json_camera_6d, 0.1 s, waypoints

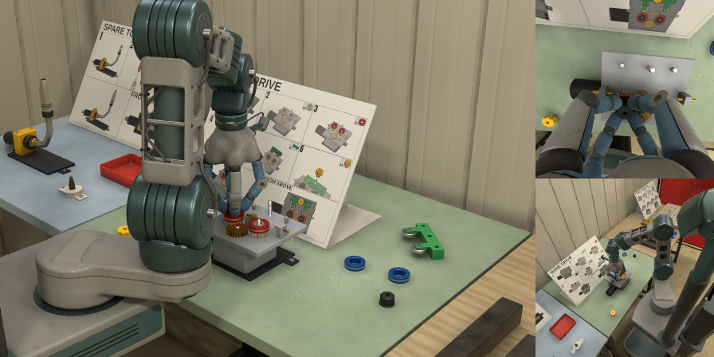R -66 48 1519, 0 91 42, 14 41 -90, 20, tips 0 -19 157, 20 0 157, 0 20 157, -20 0 157. Base. Camera 1631, -1 -91 -42
{"arm": {"position": [-0.066, 0.048, 1.519], "rotation": [0.991, -0.060, 0.123, 0.137, 0.413, -0.900], "gripper": 0.020, "thumb": [0.000, -0.019, 0.157], "index": [0.020, 0.000, 0.157], "middle": [0.000, 0.020, 0.157], "ring": [-0.020, 0.000, 0.157]}, "base": [0.000, 0.000, 0.000]}

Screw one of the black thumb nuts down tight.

{"arm": {"position": [-0.066, 0.046, 1.519], "rotation": [0.973, -0.099, 0.209, 0.231, 0.405, -0.885], "gripper": 0.026, "thumb": [0.000, -0.023, 0.157], "index": [0.024, 0.000, 0.157], "middle": [0.000, 0.024, 0.157], "ring": [-0.024, 0.000, 0.157]}, "base": [0.000, 0.000, 0.000]}
